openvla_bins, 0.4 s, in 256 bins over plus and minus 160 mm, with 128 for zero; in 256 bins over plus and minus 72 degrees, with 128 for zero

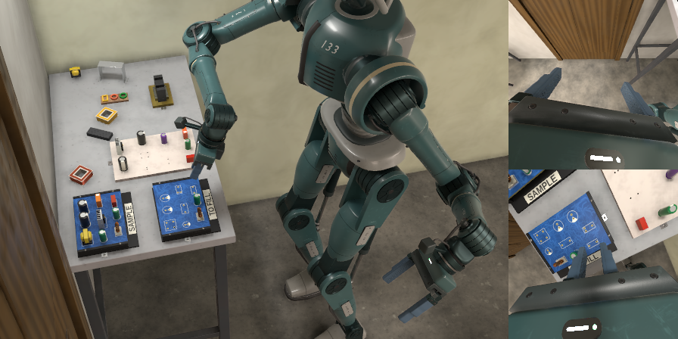R -156 2 1896, -35 63 69, 6 -73 69, 25. L 302 269 1510, -71 63 31, -12 -54 83, 110. Base. Camera 2300, 0 -68 -73

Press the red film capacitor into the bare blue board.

121 91 191 128 113 111 62 128 128 128 128 128 128 255 128 128 128
